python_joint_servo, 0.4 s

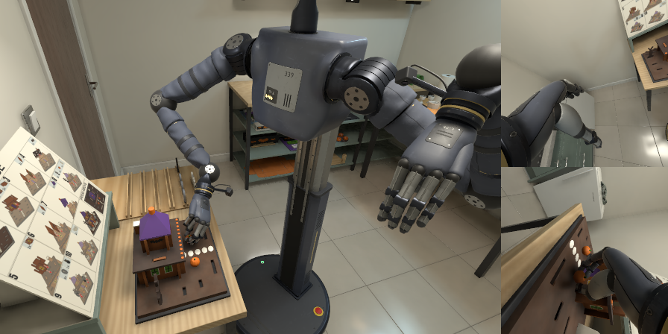R joints 52 38 -119 108 -34 -51 57, 412 -83 47, 62 -13 -77, 32 94 10, 18, tips 14 30 124, 25 66 126, 6 60 125, -10 43 56, -22 42 51. L joints -22 57 73 139 86 -109 18, 288 426 448, 0 0 -100, -100 0 0, 96, tips 15 12 123, 21 -106 124, 4 -106 125, -13 -107 122, -28 -104 102. Torso joints 898. Base. Camera 720 514 731, -58 -61 -54, -73 68 3
right.servo_j([0.913, 0.665, -2.085, 1.884, -0.598, -0.883, 1.001])
right.gripper.move(0.018)
right.move_thumb(0.014, 0.030, 0.124)
right.move_index(0.025, 0.066, 0.126)
right.move_middle(0.006, 0.060, 0.125)
right.move_ring(-0.010, 0.043, 0.056)
right.move_little(-0.022, 0.042, 0.051)
left.servo_j([-0.381, 0.987, 1.271, 2.428, 1.502, -1.898, 0.307])
left.gripper.move(0.096)
left.move_thumb(0.015, 0.012, 0.123)
left.move_index(0.021, -0.106, 0.124)
left.move_middle(0.004, -0.106, 0.125)
left.move_ring(-0.013, -0.107, 0.122)
left.move_little(-0.028, -0.104, 0.102)
torso.move(0.898)
base.move(0.000, 0.000, 0.000)

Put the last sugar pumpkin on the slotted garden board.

right.servo_j([0.900, 0.658, -2.081, 1.863, -0.609, -0.875, 1.011])
right.gripper.move(0.002)
right.move_thumb(0.016, 0.040, 0.122)
right.move_index(0.023, 0.057, 0.124)
right.move_middle(0.006, 0.059, 0.124)
right.move_ring(-0.010, 0.044, 0.056)
right.move_little(-0.021, 0.041, 0.052)
